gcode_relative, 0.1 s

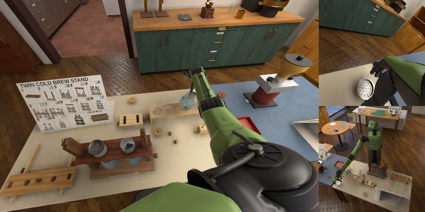R 590 -529 41, -6 13 -99, 37 -92 -14, 76, tips 15 1 125, 24 92 125, 6 93 125, -10 40 66. Base. Head -25 52. Camera 118 -32 685, 56 -26 -79, -42 -91 0

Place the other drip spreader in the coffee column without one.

G91 G1 X0.0 Y0.0 Z0.0 A0.0 B0.0 C0.0 S76.2
